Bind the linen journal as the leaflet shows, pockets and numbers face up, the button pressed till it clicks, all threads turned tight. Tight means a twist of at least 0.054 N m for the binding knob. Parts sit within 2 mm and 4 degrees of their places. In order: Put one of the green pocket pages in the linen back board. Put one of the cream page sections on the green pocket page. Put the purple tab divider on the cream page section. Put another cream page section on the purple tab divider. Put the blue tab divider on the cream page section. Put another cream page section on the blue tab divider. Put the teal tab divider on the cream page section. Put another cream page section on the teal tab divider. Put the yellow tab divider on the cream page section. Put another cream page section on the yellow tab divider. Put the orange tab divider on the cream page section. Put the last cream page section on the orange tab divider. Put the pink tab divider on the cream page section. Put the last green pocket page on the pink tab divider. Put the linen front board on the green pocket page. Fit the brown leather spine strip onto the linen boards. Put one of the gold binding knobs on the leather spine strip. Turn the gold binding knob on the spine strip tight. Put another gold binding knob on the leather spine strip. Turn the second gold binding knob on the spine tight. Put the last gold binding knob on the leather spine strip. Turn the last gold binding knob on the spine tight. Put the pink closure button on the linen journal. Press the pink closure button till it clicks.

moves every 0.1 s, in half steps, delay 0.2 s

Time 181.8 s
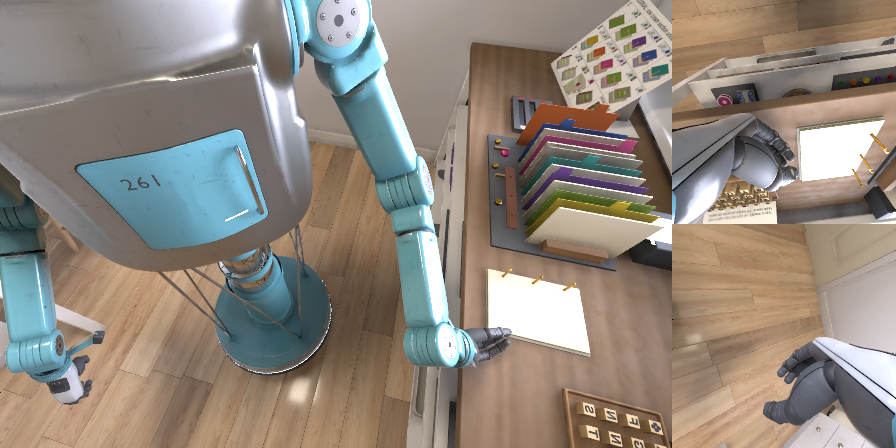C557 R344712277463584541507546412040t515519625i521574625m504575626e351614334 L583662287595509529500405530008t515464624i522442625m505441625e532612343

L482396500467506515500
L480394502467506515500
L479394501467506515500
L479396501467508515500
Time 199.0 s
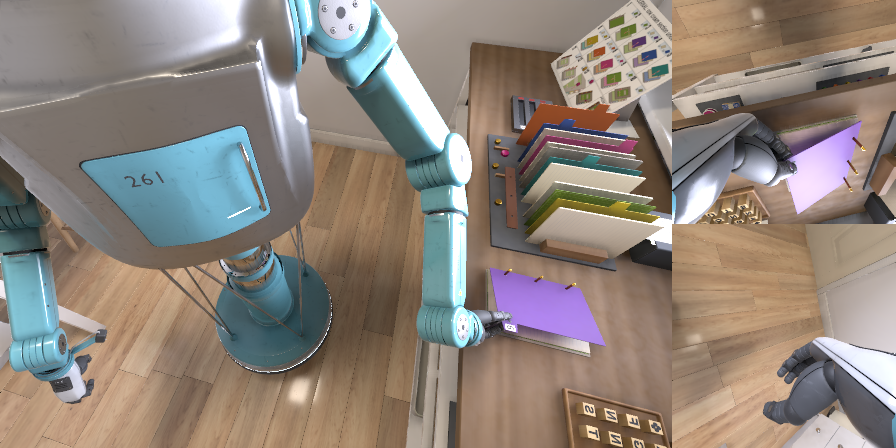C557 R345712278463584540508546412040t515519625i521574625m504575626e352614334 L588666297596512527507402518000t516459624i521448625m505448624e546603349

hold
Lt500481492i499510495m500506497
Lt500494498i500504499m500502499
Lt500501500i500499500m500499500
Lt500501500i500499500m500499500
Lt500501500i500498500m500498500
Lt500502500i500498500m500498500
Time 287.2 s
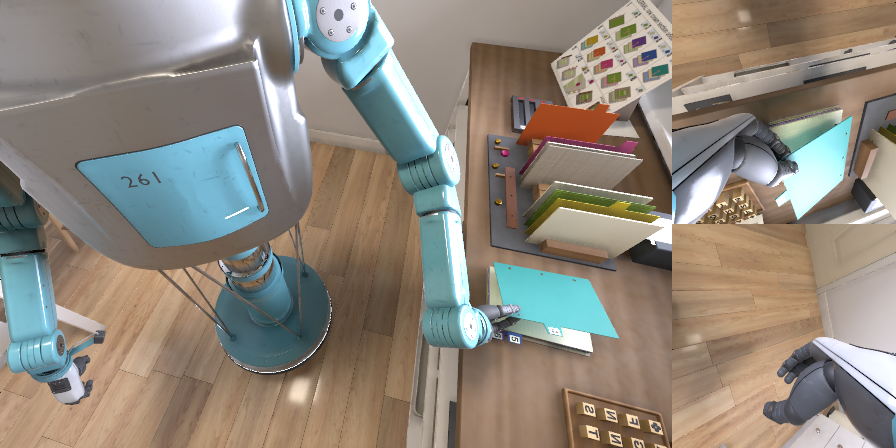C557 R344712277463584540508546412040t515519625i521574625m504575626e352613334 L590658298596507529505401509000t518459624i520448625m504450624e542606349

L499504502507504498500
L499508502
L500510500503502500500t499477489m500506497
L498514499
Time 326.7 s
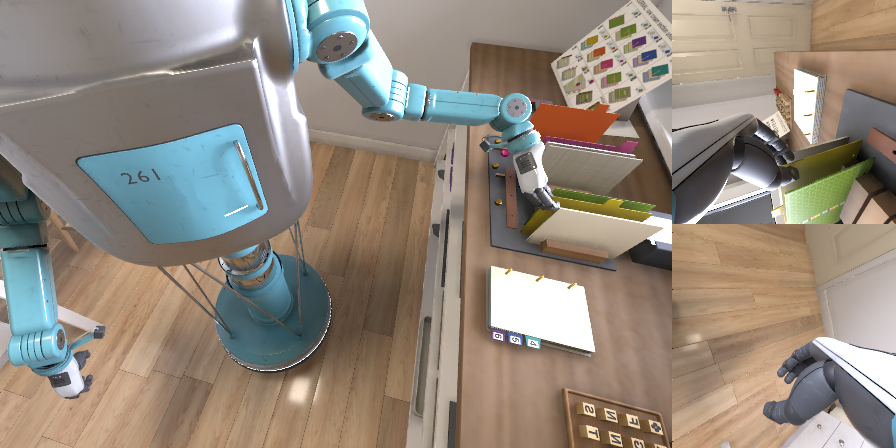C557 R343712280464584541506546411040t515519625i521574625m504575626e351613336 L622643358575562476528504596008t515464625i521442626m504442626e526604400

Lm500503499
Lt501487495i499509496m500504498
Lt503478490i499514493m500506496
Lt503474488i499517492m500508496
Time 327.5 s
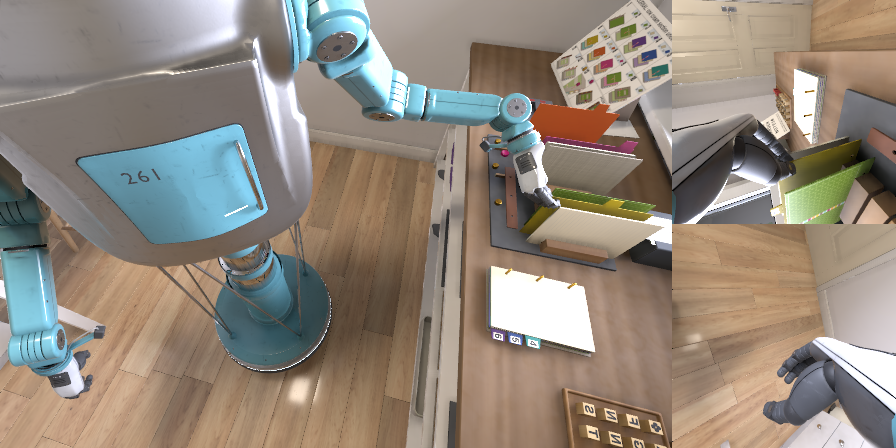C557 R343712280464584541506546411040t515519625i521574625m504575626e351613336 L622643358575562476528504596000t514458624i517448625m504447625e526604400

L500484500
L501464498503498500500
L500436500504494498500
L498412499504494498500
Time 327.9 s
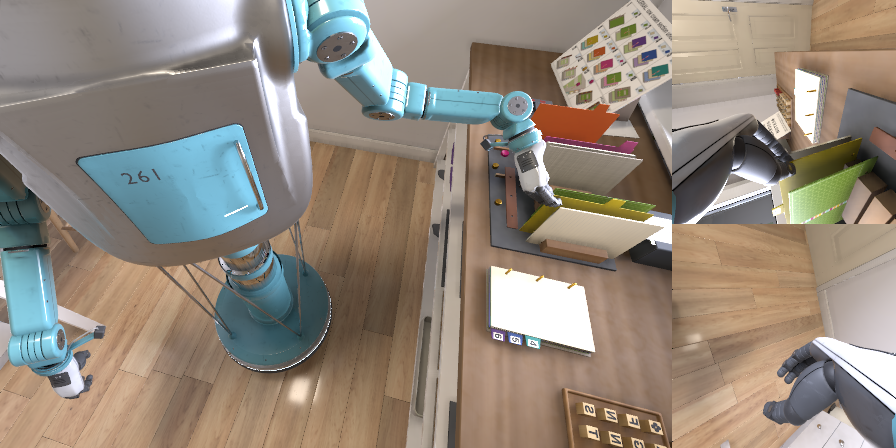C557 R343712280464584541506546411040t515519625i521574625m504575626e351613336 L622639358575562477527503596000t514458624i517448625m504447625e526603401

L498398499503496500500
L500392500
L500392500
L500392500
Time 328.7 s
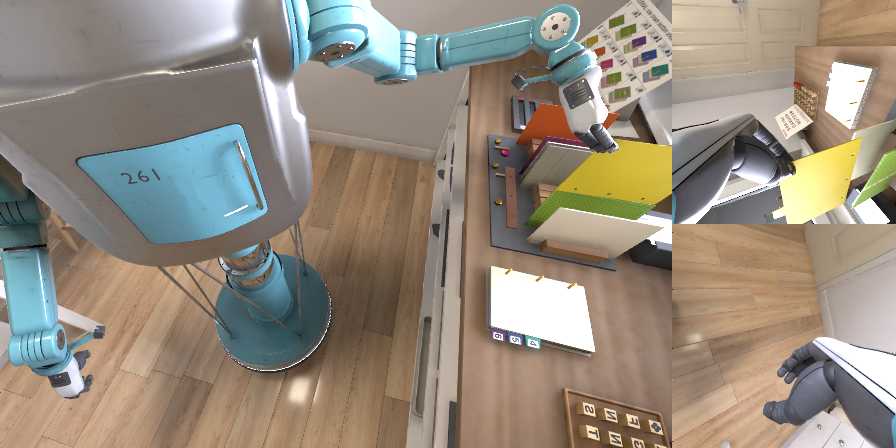C557 R343712280464584541506546411040t515519625i521574625m504575626e351613336 L623595357576562481524500597000t514458624i517448625m504447625e533588412

L494498410505500497500e529488487
L475534410512500494500
L460552423522502492500
L454558436530502491500
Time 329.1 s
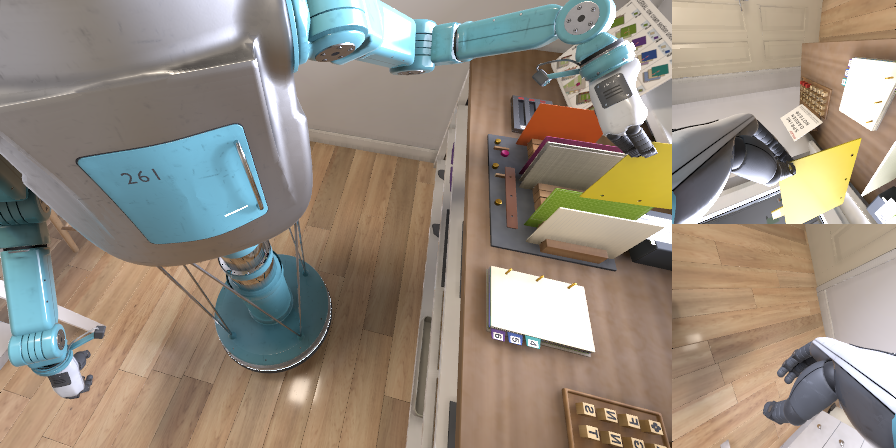C557 R343712280464584541506546411040t515519625i521574625m504575626e351613336 L622591342577562483524497597000t514458624i517448625m504447625e538584411

L455560445536502491500
L458560447536502491500
L457560452536502491500t503476489i503518492
L457560455536502491500
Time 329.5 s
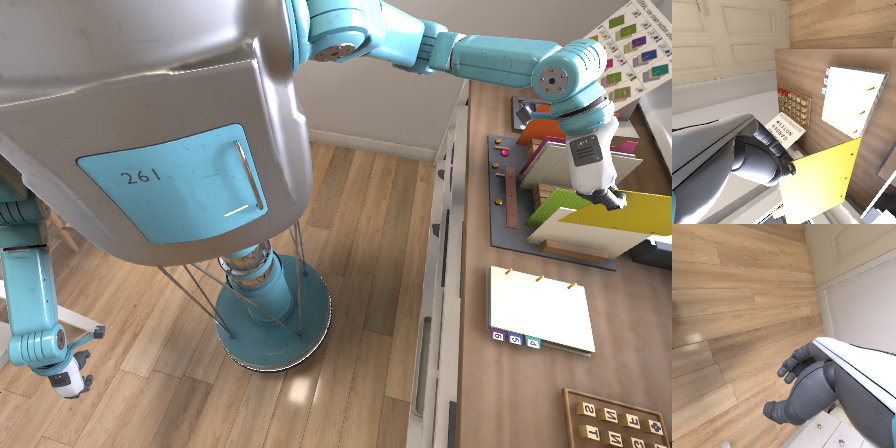C557 R343712280464584541506546411040t515519625i521574625m504575626e351613336 L613604329581559496524473593000t514458624i517448625m504447625e541583409

L457560457536502491500
L457558457536502491500
L457560457536502491500
L458562460536502491500e548494423
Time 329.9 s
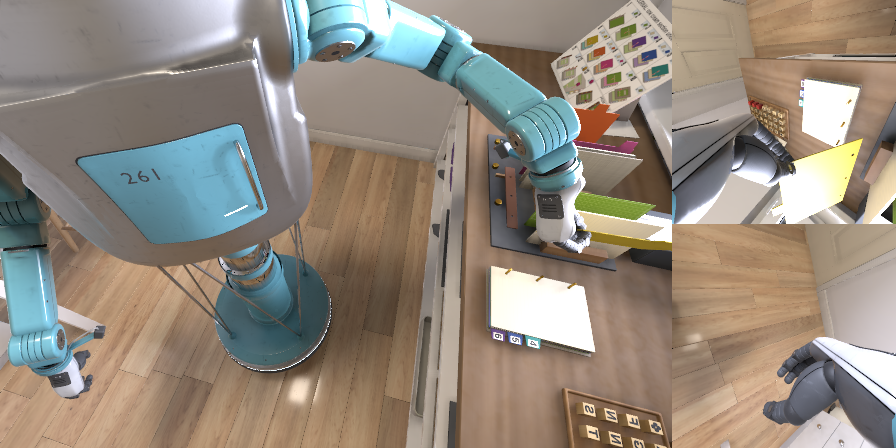C557 R343712280464584541506546411040t515519625i521574625m504575626e351613336 L604617320585552511522447582000t514458624i518448625m504447625e549580402

L459564464536502491500e520536418
L458564463536502491500e497564415
L456564459538502492500e482574411
L455564458538502492500
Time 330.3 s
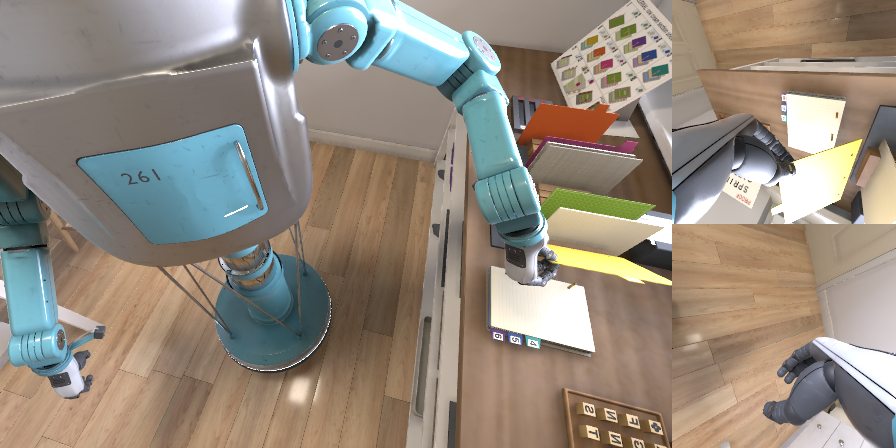C557 R343712280464584541506546411040t515519625i521574625m504575626e351613336 L594631311589539525516423562000t513458624i518448625m504447625e558585382

L455564458536504491500
L455564458536504491500
L456566456536502491500
L455568453535502492500
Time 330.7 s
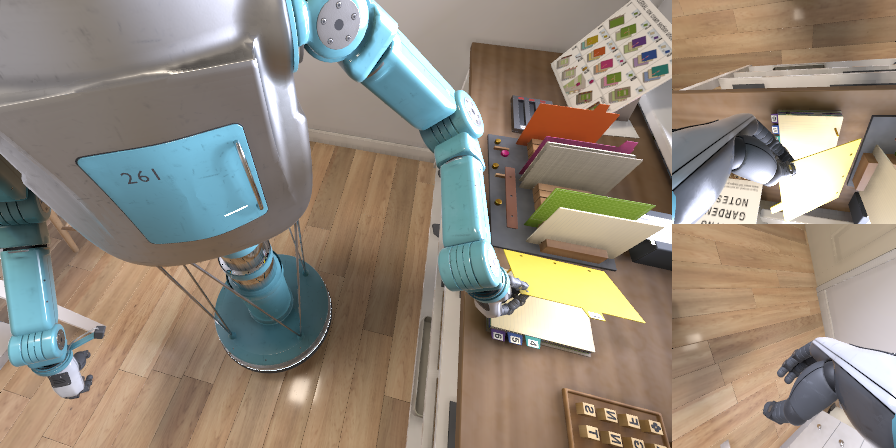C557 R343712280464584541506546411040t515519625i521574625m504575626e351613336 L585645302592524532511408537000t513458624i518448625m504447625e550599362

L460562457529502493500
L467548468523502493500
L480528481514502496500
hold
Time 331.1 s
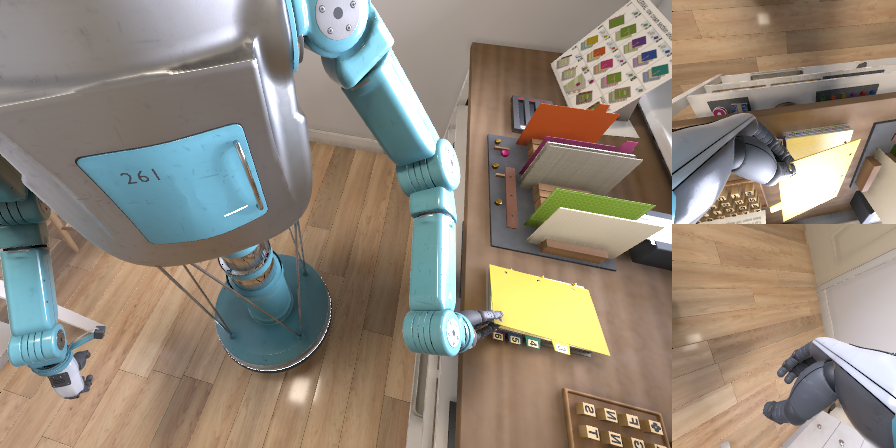C557 R343712280464584541506546411040t515519625i521574625m504575626e351613336 L576657294593510535505401515000t513458624i518448625m504447625e539607344

L500502500
L502500501499500502500
hold
L512488507494498501500
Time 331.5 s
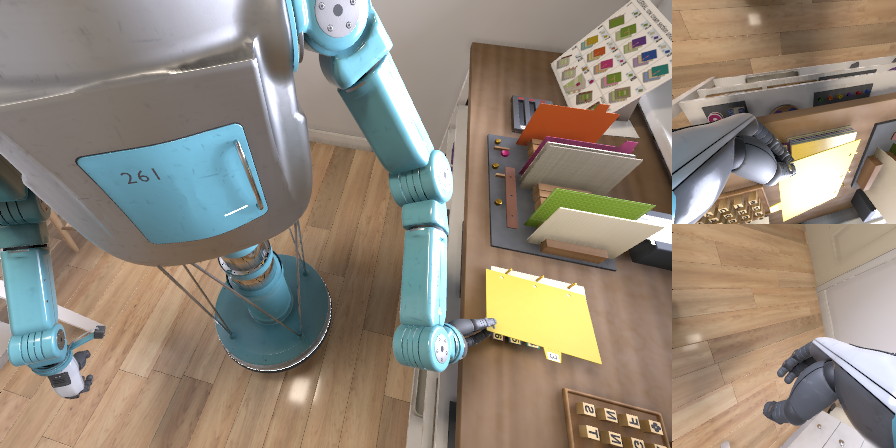C557 R343712280464584541506546411040t515519625i521574625m504575626e351613336 L575658293593509535505401513000t513458624i518448625m504447625e538607342

L529474518487494503500
L545472527486492501500
L552484532490494500500
L538504523
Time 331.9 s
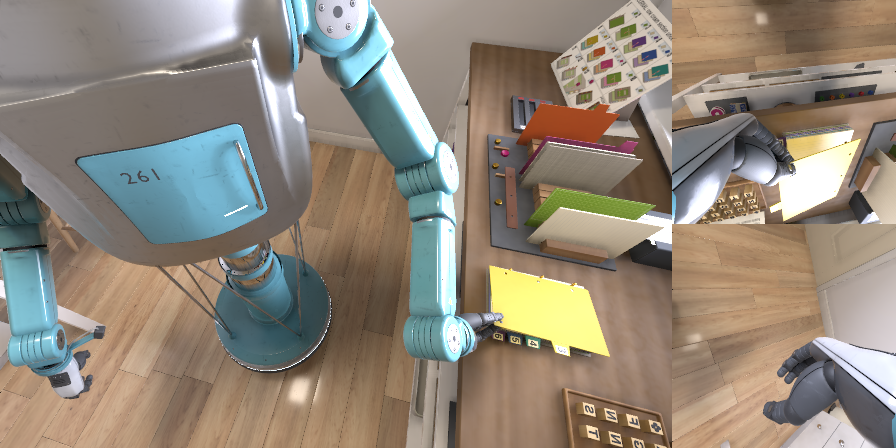C557 R343712280464584541506546411040t515519625i521574625m504575626e351613336 L581654296592513538506402520000t513458624i518448625m504447625e543605348

L517524511
L506524502
hold
L500502500
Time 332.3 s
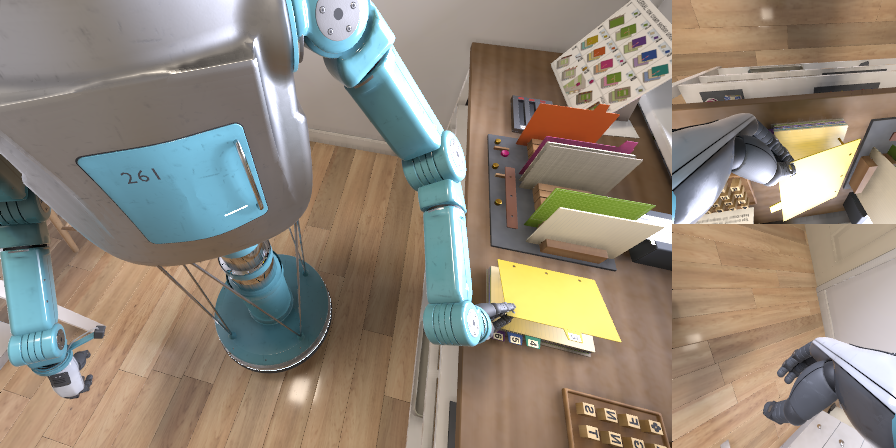C557 R343712280464584541506546411040t515519625i521574625m504575626e351613336 L586657299591514538505403522000t513458624i518448625m504447625e544604350

hold
hold
L500506500
L500514500501500496500
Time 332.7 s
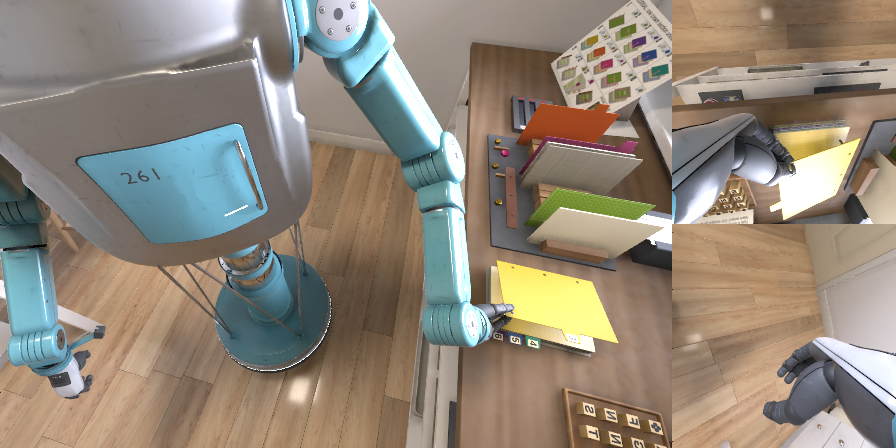C557 R343712280464584541506546411040t515519625i521574625m504575626e351613336 L586658299591514538505403522000t513458624i518448625m504447625e544604350

L498518499
L497516500
L498512499497500500500
L500510500496500502500
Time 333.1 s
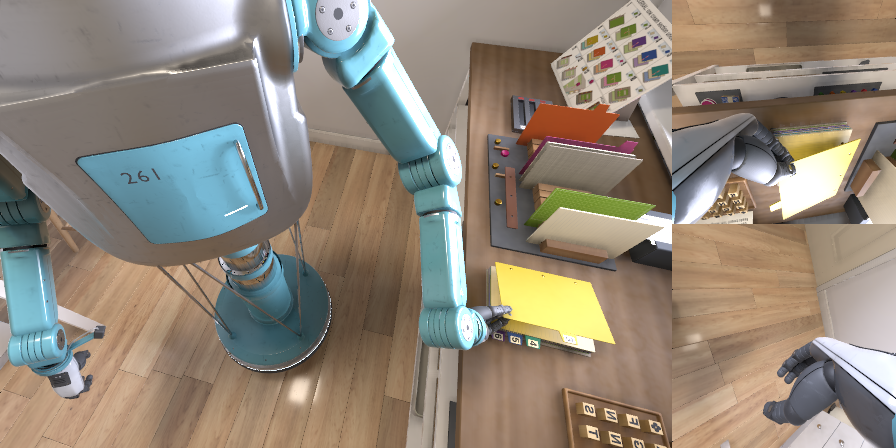C557 R343712280464584541506546411040t515519625i521574625m504575626e351613336 L586660299592512538503402522000t513458624i518448625m504447625e543605349

L500506503493500502500
L500502503489500501500
L500504503492502501500
L500510503
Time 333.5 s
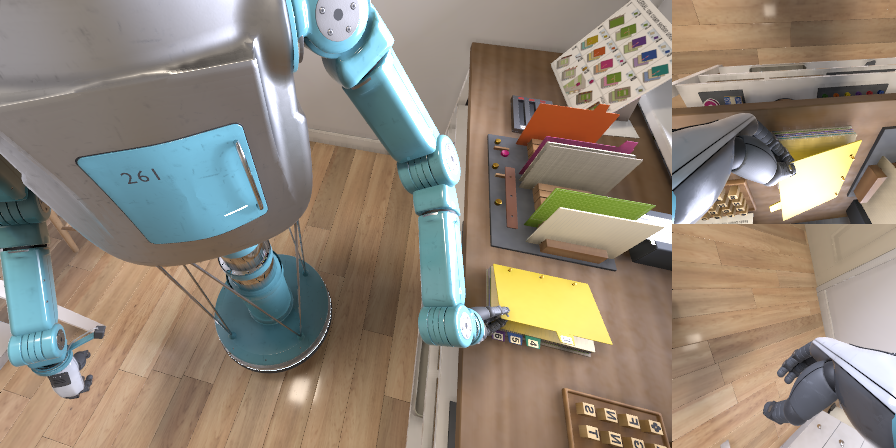C557 R343712280464584541506546411040t515519625i521574625m504575626e351613336 L586662300591515538504404527000t513458624i518448625m504447625e542606351

L500508500502500501500
L500504500
hold
L500500500
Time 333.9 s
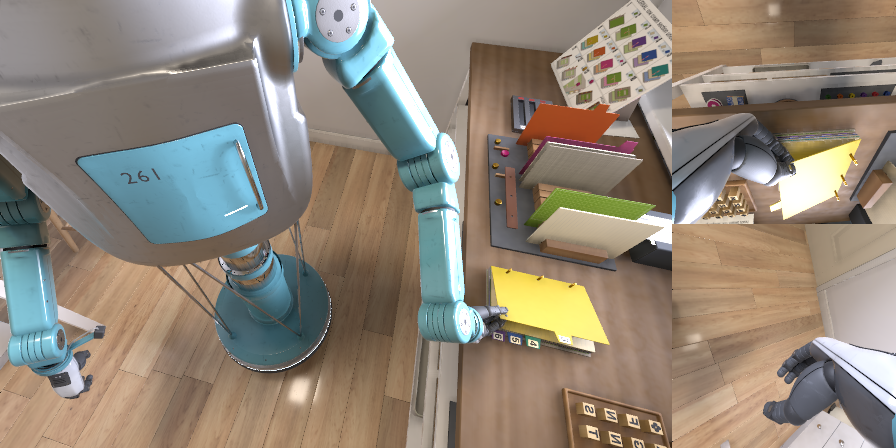C557 R343712280464584541506546411040t515519625i521574625m504575626e351613336 L586664300591516537505404527000t513458624i518448625m504447625e542606351

Lt502478490i502517492m501507496
Lt501490496i501507497m500503498
Lt500501500i500499500m500499500
hold
Lt500501500i500498500m500498500
Lt500501500i500498500m500498500
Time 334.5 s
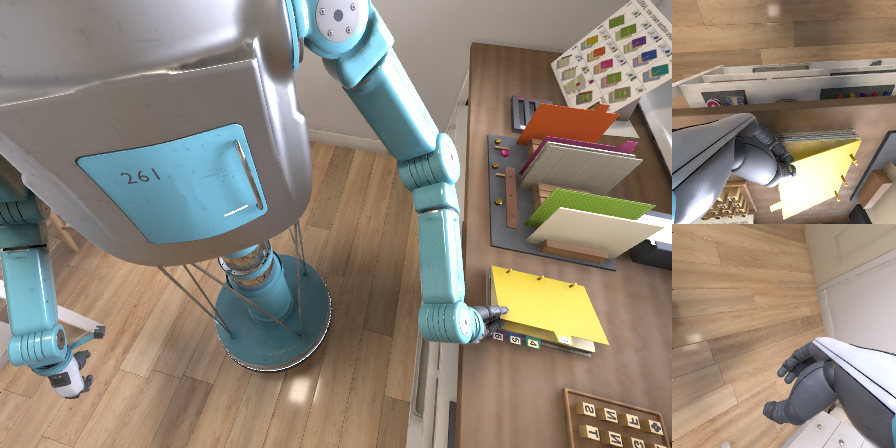C557 R343712280464584541506546411040t515519625i521574625m504575626e351613336 L586664300591516537505404527000t513461624i518447625m504446625e542606351

Lt500503500i499496500m500496500
Lt501505500i501495500m500495500
Li502495500
Lt502503500
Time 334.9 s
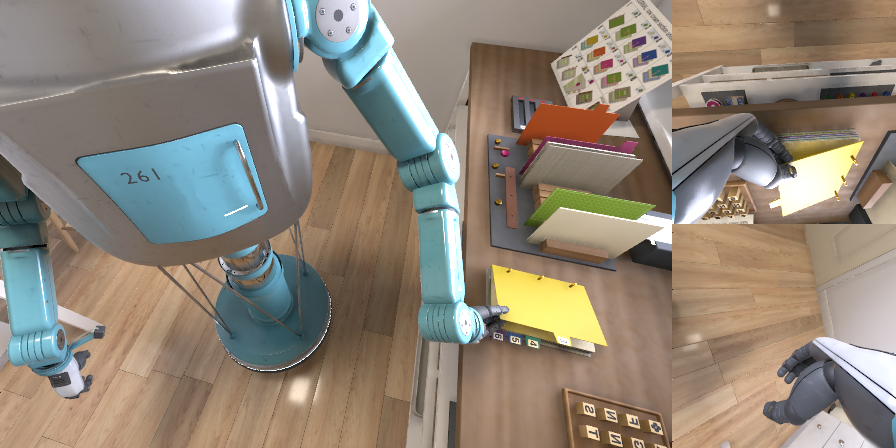C557 R343712280464584541506546411040t515519625i521574625m504575626e351613336 L586664300591516537505404527004t513463624i517444625m504443625e542606351

Li502499500
hold
hold
L485500496
L470500489
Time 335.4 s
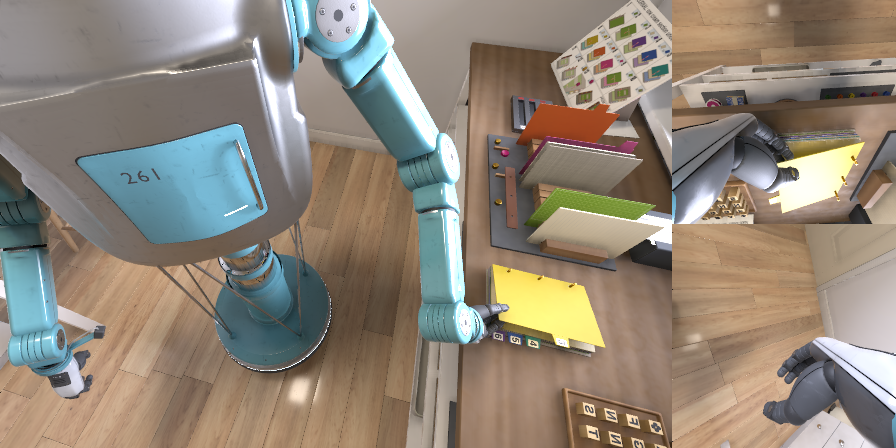C557 R343712280464584541506546411040t515519625i521574625m504575626e351613336 L586664300591516537505404527012t515466624i520440625m504439625e542606351

L459496484
L456494485
L460492486
L466490488
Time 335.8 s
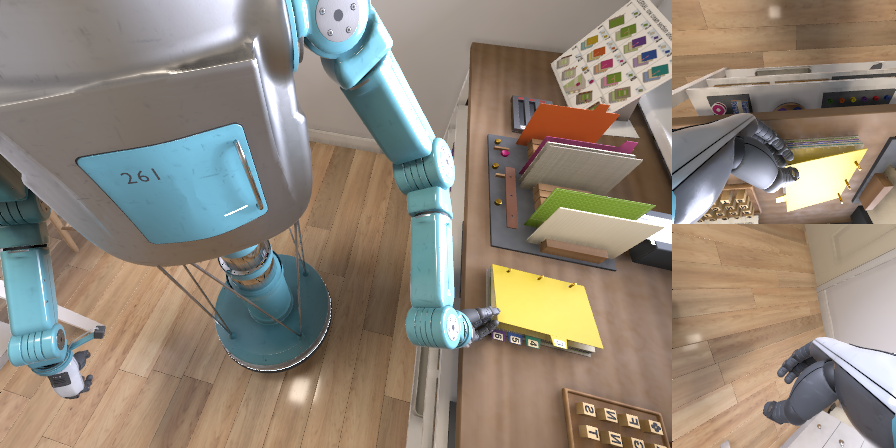C557 R343712280464584541506546411040t515519625i521574625m504575626e351613336 L579663297591516537505404527012t515466624i521440625m504439625e540607350

L481494492
L494498498
hold
hold
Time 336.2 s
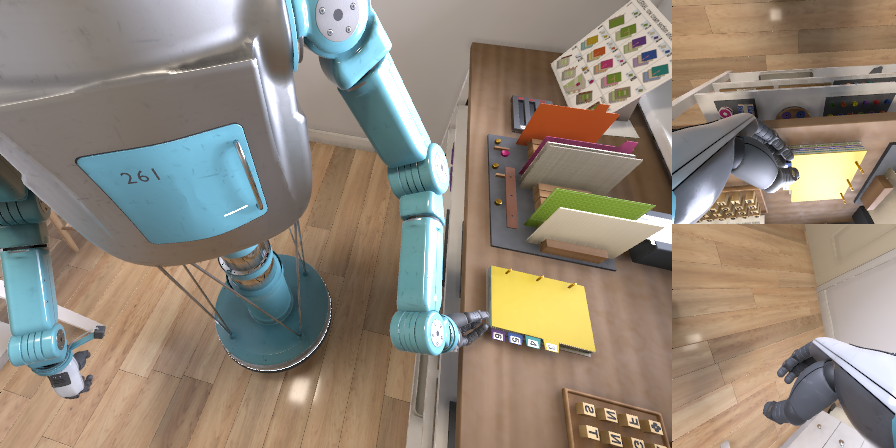C557 R343712280464584541506546411040t515519625i521574625m504575626e351613336 L574662295591516537505404527012t515466624i521440625m504439625e538608348

hold
Le481514505
Le460526508
Le450530508
Le447528505
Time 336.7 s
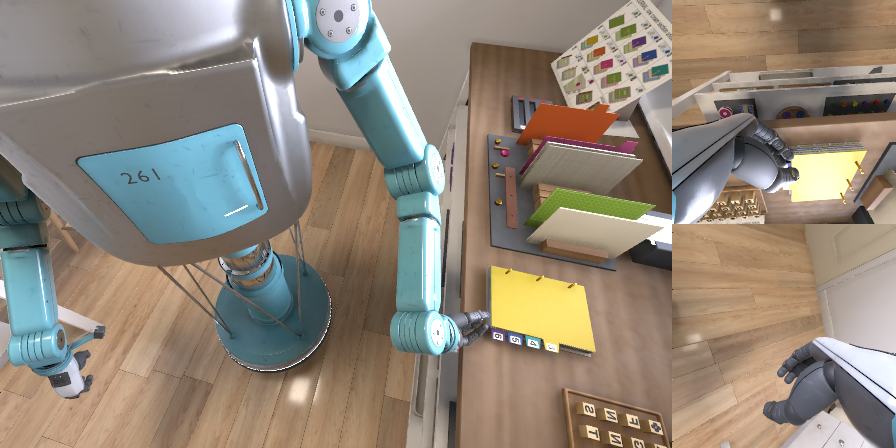C557 R343712280464584541506546411040t515519625i521574625m504575626e351613336 L574662295591516537506404527012t515466624i521440625m504439625e536610348

Le445526501
Le443524497
Le440520495
Le438518491
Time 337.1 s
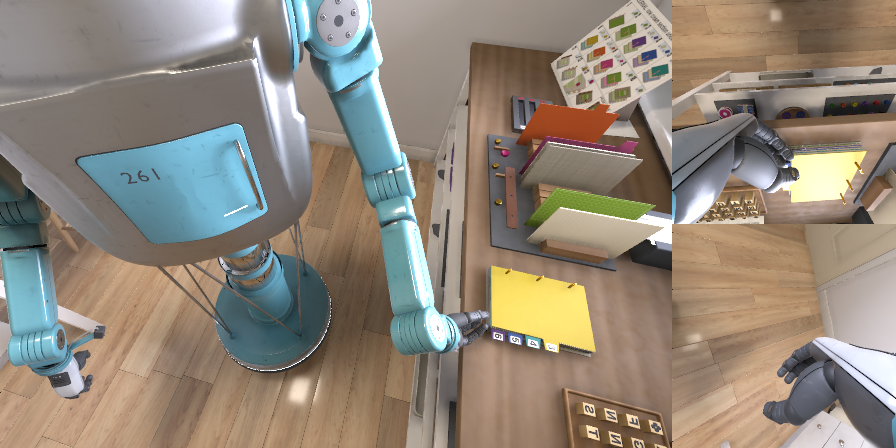C557 R343712280464584541506546411040t515519625i521574625m504575626e351613336 L574662295591516537506404527012t515466624i521440625m504439625e525616349

Le455510492
hold
hold
hold
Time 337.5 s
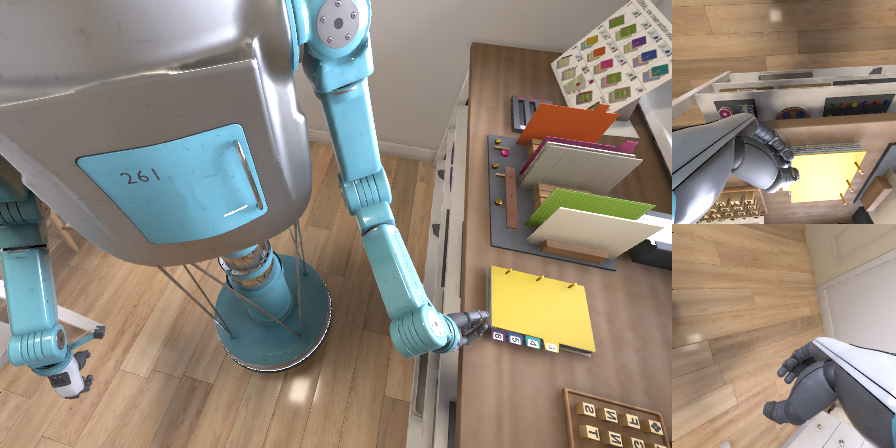C557 R343712280464584541506546411040t515519625i521574625m504575626e351613336 L574662295591516537506404527012t515466624i521440625m504439625e513619348

hold
L506480508490500502500e512502523
L515460517481500505500e517502545
L527446530472500506500
L537442540467500506500
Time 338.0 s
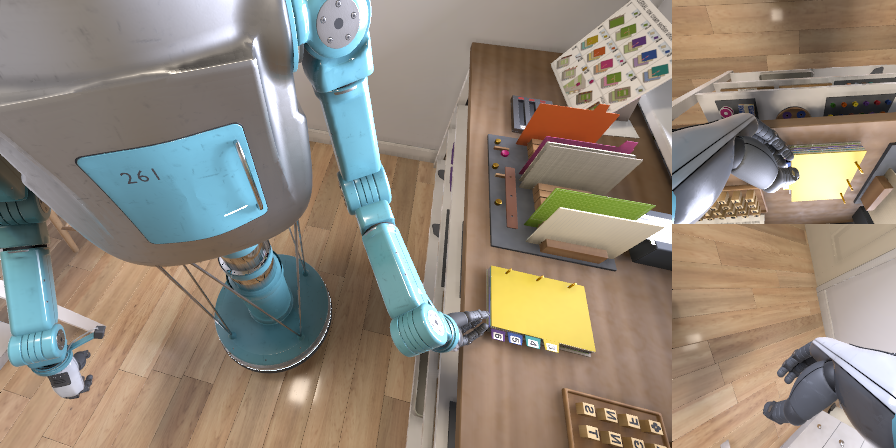C557 R343712280464584541506546411040t515519625i521574625m504575626e351613336 L575659296591519536506405532012t515466624i521440625m504439625e515619352

L543446548464502507500
L548452555464502507500
L553456559465502508500
L554462560465502508500
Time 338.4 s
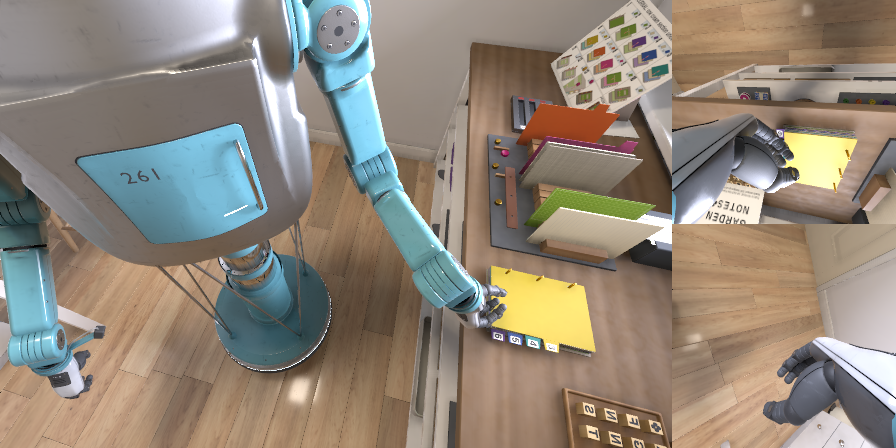C557 R343712280464584541506546411040t515519625i521574625m504575626e351613336 L583648305590532529512417555012t515466624i521440625m504439625e518618369

L556466561464500507500
L555470563462500508500e501476571
L555472563464502509500e500474567
L556474564465502508500
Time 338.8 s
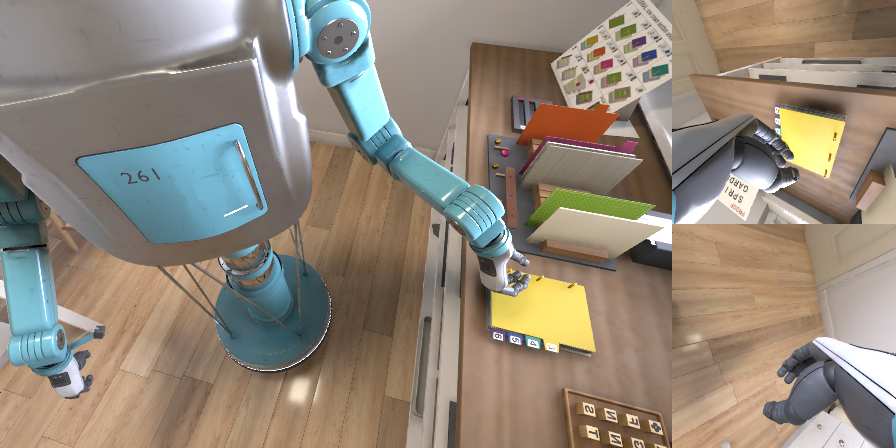C557 R343712280464584541506546411040t515519625i521574625m504575626e351613336 L594640318588544518517436575012t515466624i521440625m504439625e520613386

L559478564464502507500
L559480564464502507500
L559482564462502508500e511464550
L559486564464502509500e512466539
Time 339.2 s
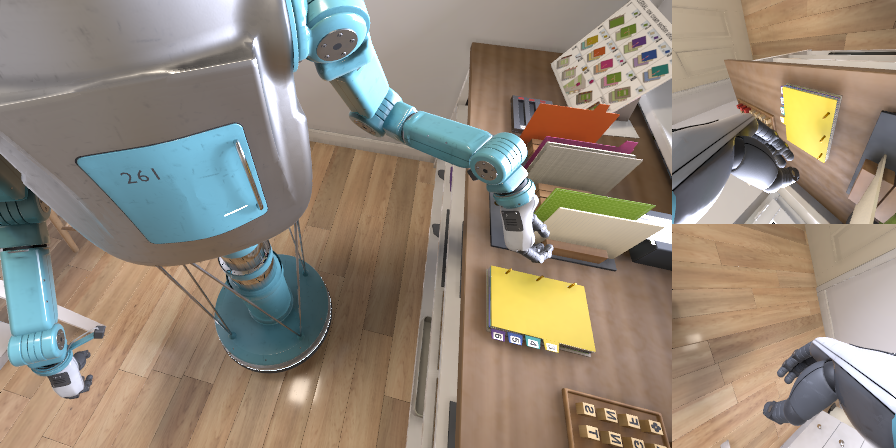C557 R343712280464584541506546411040t515519625i521574625m504575626e351613336 L607635331585552503521460589012t515466624i521440625m504439625e522606400

L560490562464500509500e517470527
L558492558465500508500e518482510
L549500548471500504500
L537504530479500504500
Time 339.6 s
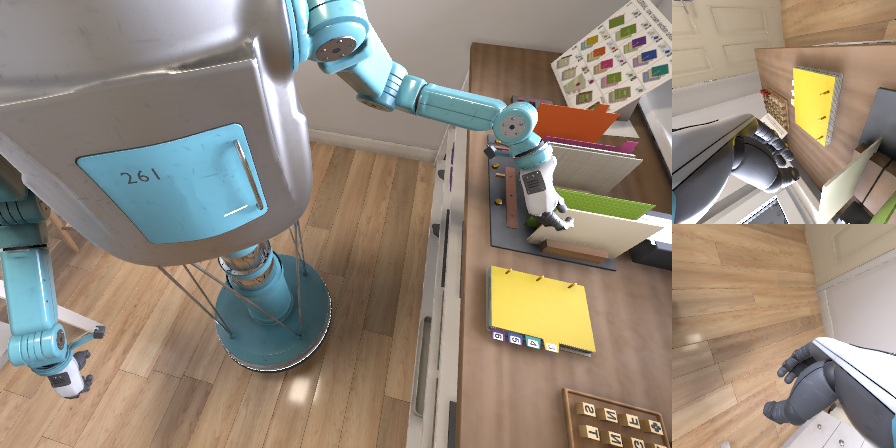C557 R343712280464584541506546411040t515519625i521574625m504575626e351613336 L618632343582556490524483596012t515466624i521440625m504440625e525600405

L519504515487500503500
hold
hold
hold
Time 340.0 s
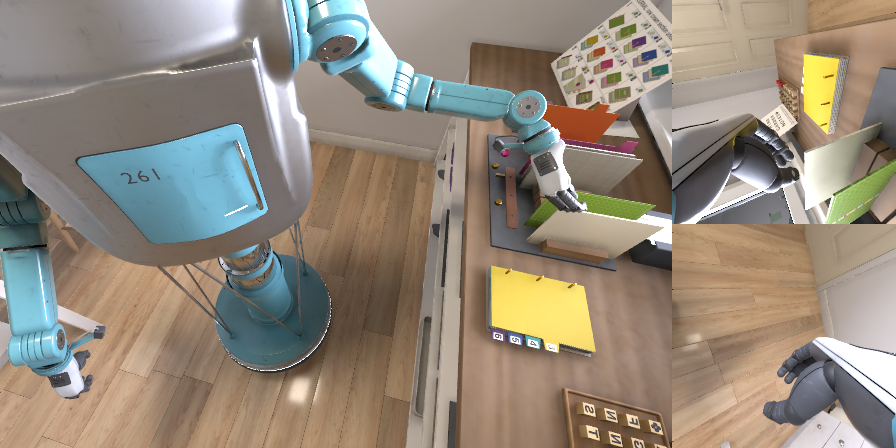C557 R343712280464584541506546411040t515519625i521574625m504575626e351613336 L626633350580556480524500597012t515466624i521440625m504440625e528600403

hold
hold
L499520502
L499538502
L500538500
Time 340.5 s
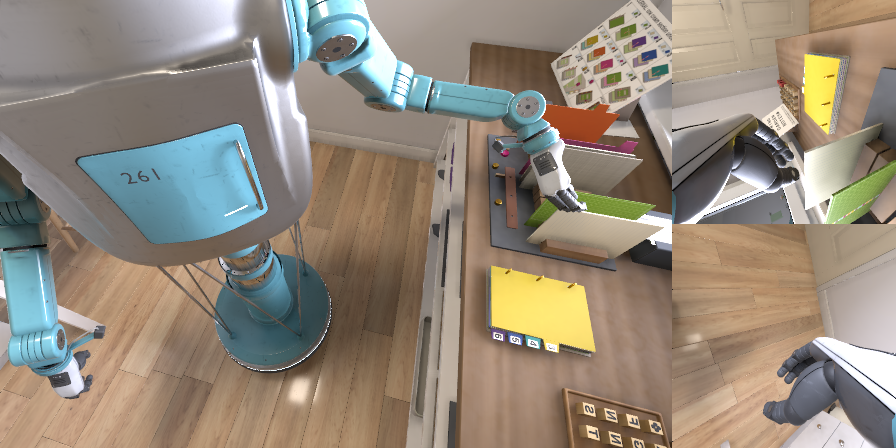C557 R343712280464584541506546411040t515519625i521574625m504575626e351613336 L626633350580556480524500597012t515466624i521440625m504440625e528601403

L500532500
L500528500
L499524502
L498514499
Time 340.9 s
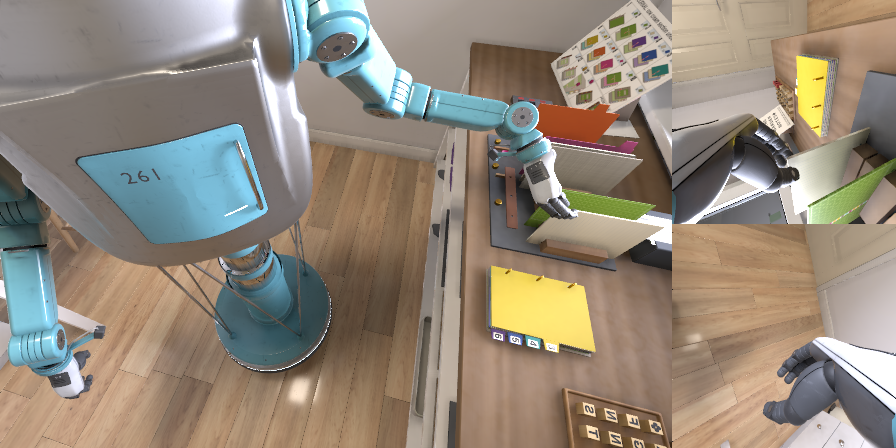C557 R343712280464584541506546411040t515519625i521574625m504575626e351613336 L626641351580556480524500597012t515466624i521440625m504440625e527604399

hold
hold
Lt500498500i501502500m500503500
Lt500496500i501504500m500505500
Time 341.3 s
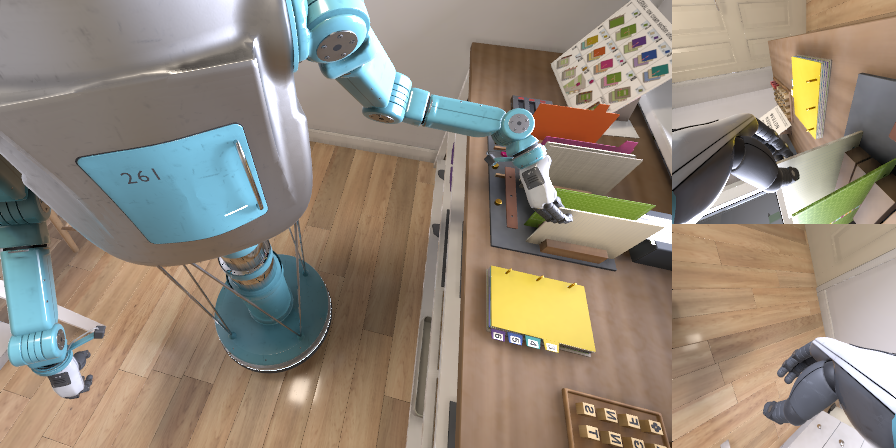C557 R343712280464584541506546411040t515519625i521574625m504575626e351613336 L626644350581556480524500597012t515466624i521440625m504440625e527604398

L502500501t500496500
Lt500496500i500504500m500505500
Lt500496500i500504500m500505500
Lt500496500i500504500m500505500
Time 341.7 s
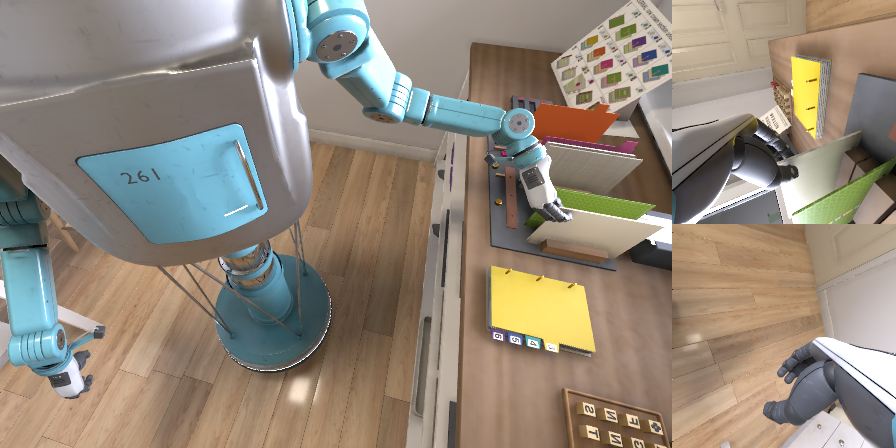C557 R343712280464584541506546411040t515519625i521574625m504575626e351613336 L626644351580556480524500597004t515463624i522444625m504444625e527604398

Lt500501500i500505500m501500500
Lt501488495i499506497m501504497
Lt503476489i498513493m501508495
Lt504467484i498518490m501510494
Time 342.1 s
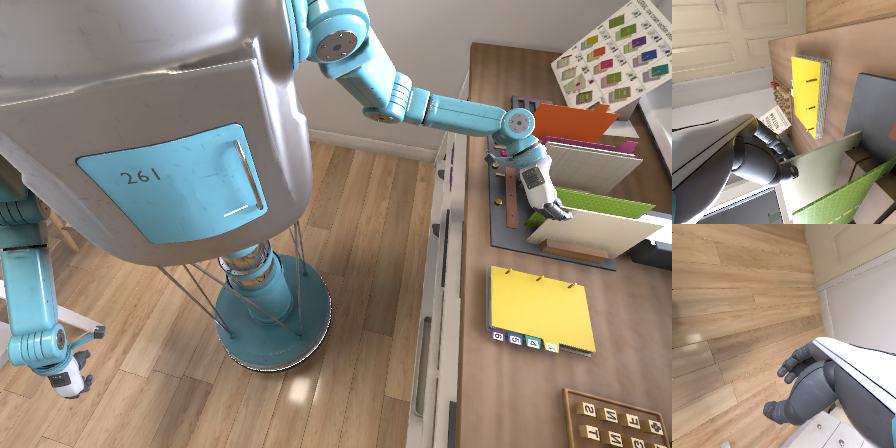C557 R343712280464584541506546411040t515519625i521574625m504575626e351613336 L626643351580556480524500597000t515462625i522448626m504447625e527604398

Lt504470485
Lm500510495
hold
hold
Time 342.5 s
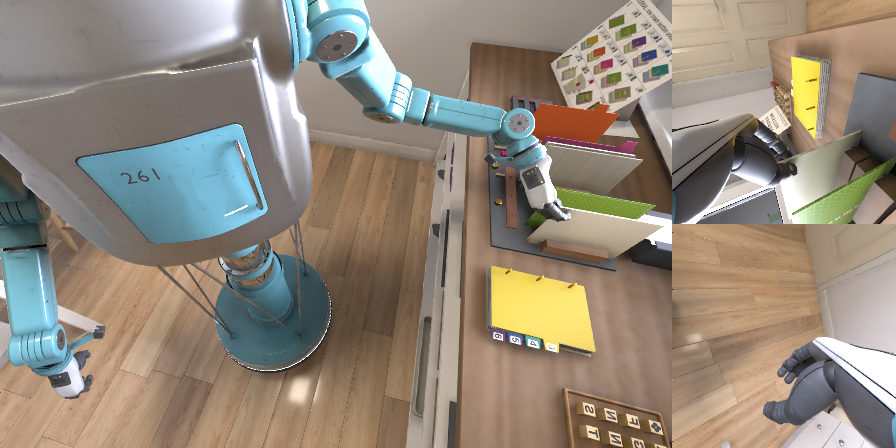C557 R343712280464584541506546411040t515519625i521574625m504575626e351613336 L626644351580556480524500597000t515460624i520447625m505447625e527604398

L500480500
L500454500
L499428502
L499408502
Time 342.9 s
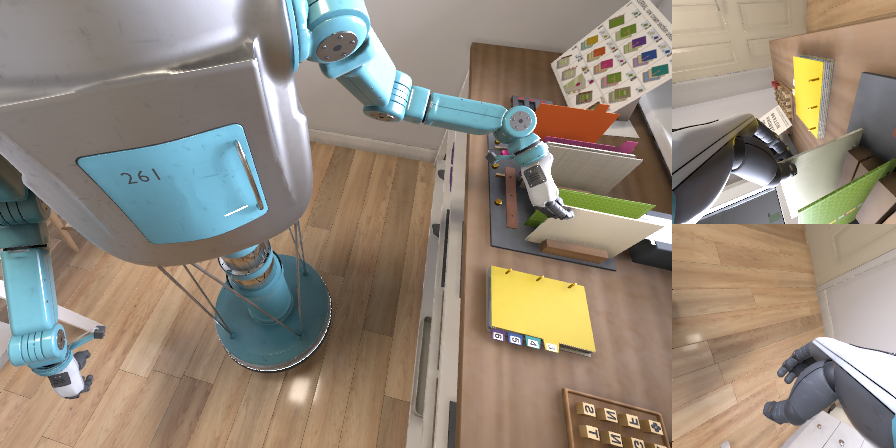C557 R343712280464584541506546411040t515519625i521574625m504575626e351613336 L626641351580556480524500597000t515460624i520447625m504447625e527604399

L500396500e514458540
L501392498
L501392498
L500392500
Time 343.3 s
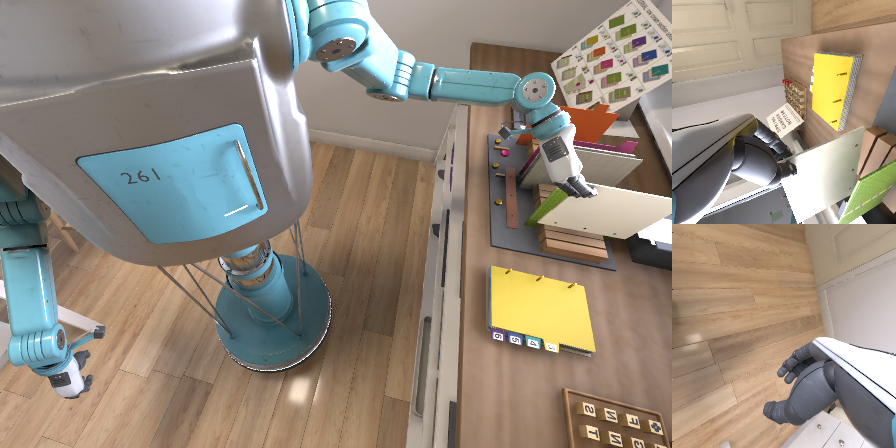C557 R343712280464584541506546411040t515519625i521574625m504575626e351613336 L626617351580556480524500597000t515459624i520447625m504447625e530594409

L497394497501502498500
L492406488505500497500
L475454467518498494500
L456504446529498490500
